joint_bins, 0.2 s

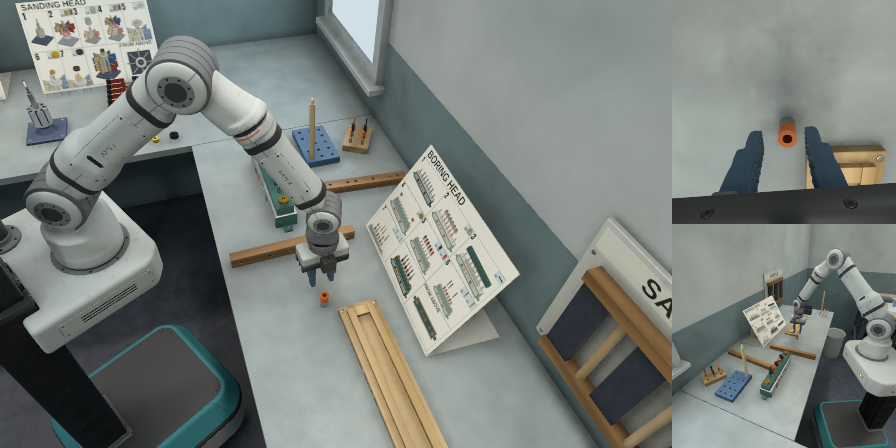R joints 48 41 107 0 33 65, 406 -386 86, 0 0 -100, 92 -39 0, 35. Torso joints 552. Base. Camera -95 -858 1019, 51 45 -73, 69 -72 4

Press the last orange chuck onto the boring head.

133 132 125 129 127 123 81 128 128 128 128
